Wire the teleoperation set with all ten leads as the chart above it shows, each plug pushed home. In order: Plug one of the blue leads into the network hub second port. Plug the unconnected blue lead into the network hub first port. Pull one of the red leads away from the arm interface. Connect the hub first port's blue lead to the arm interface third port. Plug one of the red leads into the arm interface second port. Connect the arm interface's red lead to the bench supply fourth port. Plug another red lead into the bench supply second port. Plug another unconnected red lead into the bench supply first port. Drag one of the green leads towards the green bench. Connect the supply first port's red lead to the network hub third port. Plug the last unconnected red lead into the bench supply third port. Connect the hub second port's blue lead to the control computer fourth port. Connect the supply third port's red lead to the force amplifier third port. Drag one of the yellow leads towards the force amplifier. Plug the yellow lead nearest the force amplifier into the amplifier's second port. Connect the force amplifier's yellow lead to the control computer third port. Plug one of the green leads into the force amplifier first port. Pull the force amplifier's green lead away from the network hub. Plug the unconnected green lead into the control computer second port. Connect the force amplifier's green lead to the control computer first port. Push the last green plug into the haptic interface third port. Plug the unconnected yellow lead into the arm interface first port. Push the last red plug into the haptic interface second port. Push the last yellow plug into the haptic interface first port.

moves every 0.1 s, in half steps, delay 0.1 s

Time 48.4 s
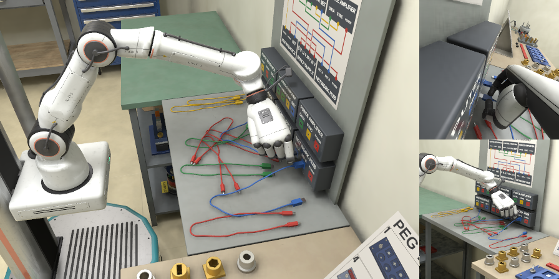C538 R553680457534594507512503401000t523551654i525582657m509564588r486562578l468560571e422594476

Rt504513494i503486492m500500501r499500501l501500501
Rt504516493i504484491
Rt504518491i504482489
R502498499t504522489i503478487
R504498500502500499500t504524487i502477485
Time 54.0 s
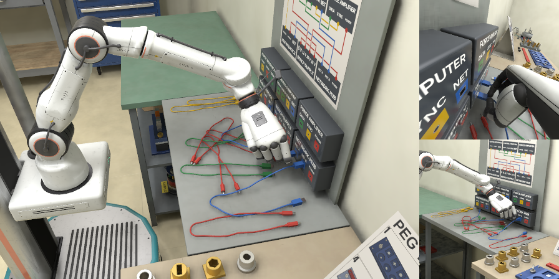C538 R551681456539592504518497402000t521556653i526579657m509564589r486561579l469560572e418591475

R517498508
hold
hold
hold
R512494508
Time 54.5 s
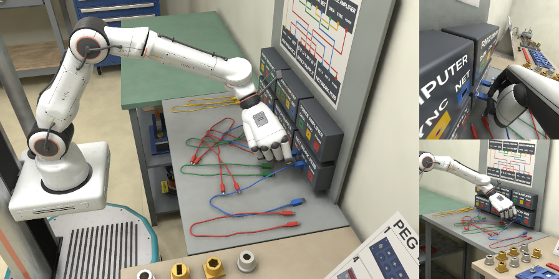C538 R552681456539592504518497402000t520557653i526579657m509564589r486561579l469560572e419592476

hold
R510494509
hold
hold
hold
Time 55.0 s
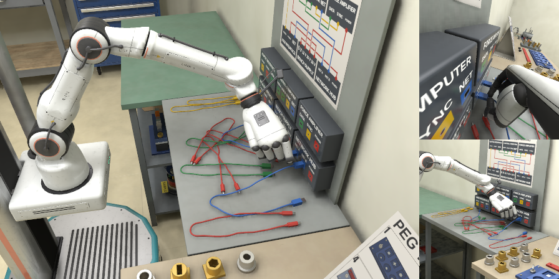C538 R552681457539592504518497402000t521557653i526579658m509564589r486561579l469560572e419592476

R507494506t506513493i504483489m500499503r500499502l501499502
Rt504500498i501496495m500498509r500495505l502497507
Rt504491502i500506499m499500509r500497512l501498506
Rt504489502i499508499m499499507r500498507l501498509
Rt505488504i499509501m500500503r500500504
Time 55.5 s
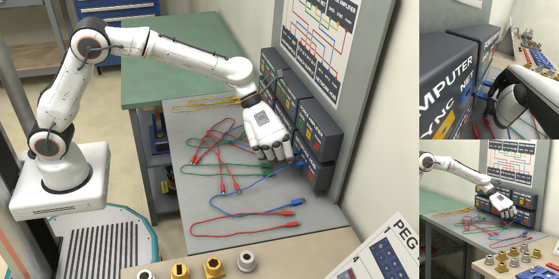C538 R552680457539592505519497402000t520553652i526582656m509562598r486557588l470557578e419592476

Rt506490503i499504500m500500503r500500503l500498504
Rt501498501i500501500m500500503l500500502
Rt499502500m500500503r500500503
Ri500500501m500500503r500500502
R497500497m500500503
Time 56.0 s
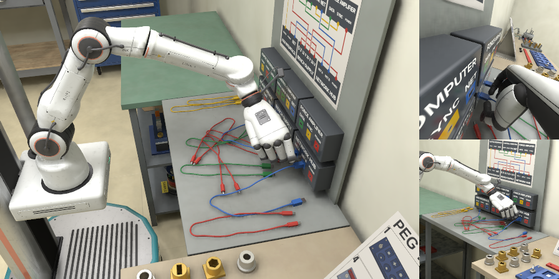C538 R553680458539592505519497402008t525545655i525587656m509562602r486557593l470556584e419592476

R495500498
R495498498
R493494499
R488490497
R483486496
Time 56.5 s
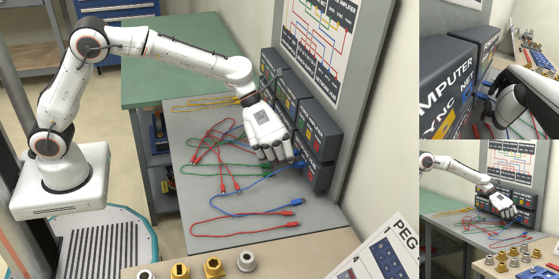C538 R552680457539592505520497402007t525546655i525588657m509561605r486557594l470556584e418591476

R481482495
R477480497
R476480495
R483486496
hold
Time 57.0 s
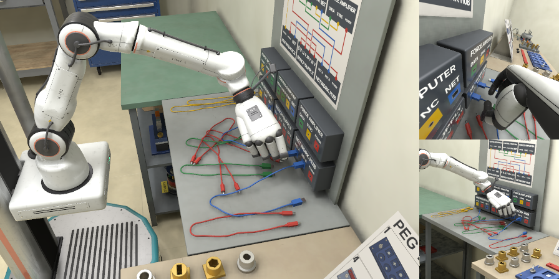C538 R547675456540592505519497402007t525546655i525588657m509561605r486557594l470556584e413588475

hold
hold
hold
R465486504i500499499
R435478511500502500500t500505498i501495498m500500499r500500499l500500499
